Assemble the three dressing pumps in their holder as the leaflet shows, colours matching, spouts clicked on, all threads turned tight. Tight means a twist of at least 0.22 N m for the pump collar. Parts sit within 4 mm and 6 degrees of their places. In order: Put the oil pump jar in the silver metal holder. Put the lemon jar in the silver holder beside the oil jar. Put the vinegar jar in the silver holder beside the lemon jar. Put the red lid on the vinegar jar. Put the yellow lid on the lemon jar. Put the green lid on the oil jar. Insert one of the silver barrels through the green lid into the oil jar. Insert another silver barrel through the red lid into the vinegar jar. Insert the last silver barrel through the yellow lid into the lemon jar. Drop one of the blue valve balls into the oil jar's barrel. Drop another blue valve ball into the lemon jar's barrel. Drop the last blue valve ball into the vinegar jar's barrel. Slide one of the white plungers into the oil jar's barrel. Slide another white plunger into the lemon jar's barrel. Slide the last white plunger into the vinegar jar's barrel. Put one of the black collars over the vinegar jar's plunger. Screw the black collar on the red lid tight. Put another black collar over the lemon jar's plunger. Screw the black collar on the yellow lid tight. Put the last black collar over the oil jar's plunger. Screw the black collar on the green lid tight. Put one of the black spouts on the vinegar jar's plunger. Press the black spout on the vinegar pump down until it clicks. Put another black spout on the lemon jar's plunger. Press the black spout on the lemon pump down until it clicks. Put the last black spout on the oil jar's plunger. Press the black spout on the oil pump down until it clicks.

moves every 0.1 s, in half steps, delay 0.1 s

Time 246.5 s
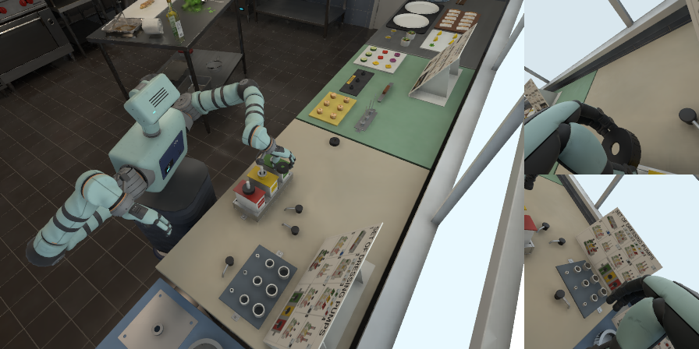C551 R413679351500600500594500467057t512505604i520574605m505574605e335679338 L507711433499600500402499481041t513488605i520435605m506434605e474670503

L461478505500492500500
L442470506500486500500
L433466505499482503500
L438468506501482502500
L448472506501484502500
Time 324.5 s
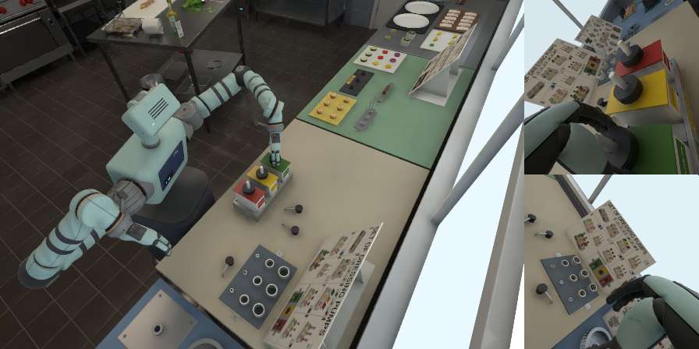C551 R415679336500600500595500467057t512505604i520574605m505574605e338679322 L499719452499600501470499595056t512495605i520426605m505427606e465674542

L498496501499394498500
L497496499499394498500
L497496499499394498500t500499500
L500496500499394498500
L500496500502392499500
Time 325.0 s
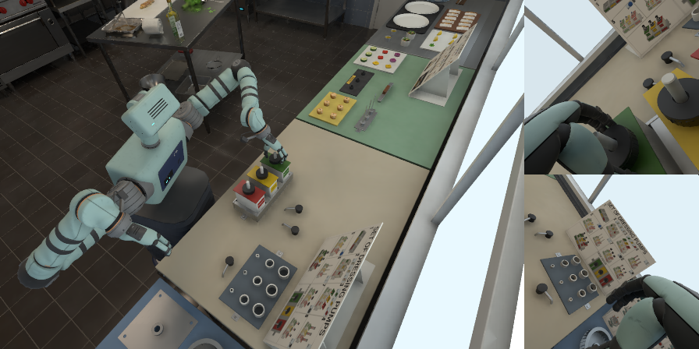C551 R415679336500600500595500467057t512505604i520574605m505574605e338679322 L499720452499600499403499525056t513495605i520426605m505426606e467664532

L498494501504394499500e511436394
L498494501504398499500
L498494501504406499500
L499496503504426499500
L499496503504450499500
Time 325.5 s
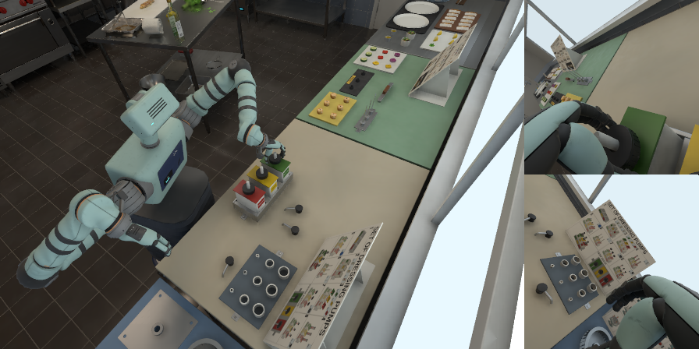C551 R415679336500600500595500467057t512505604i520574605m505574605e337679323 L499719452499600499420499440056t513495605i520426605m505426606e466650507

L500496504502476499500
hold
hold
hold
L500496500t500498500i500503500m500503500
